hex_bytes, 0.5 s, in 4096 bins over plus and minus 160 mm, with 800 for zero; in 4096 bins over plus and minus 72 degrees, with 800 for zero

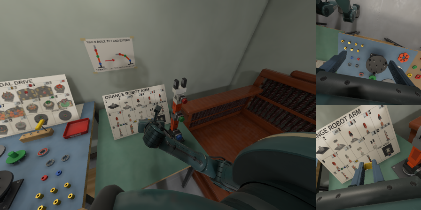R -44 409 389, -15 52 84, 99 13 10, 20. L -456 243 -6, 0 100 0, -93 0 -37, 110. Base. Head -22 38. Camera 622, 0 62 79, 100 0 0

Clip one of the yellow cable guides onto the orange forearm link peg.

A32D3150092EB9F74EFF1800800800800800800000800800800800800
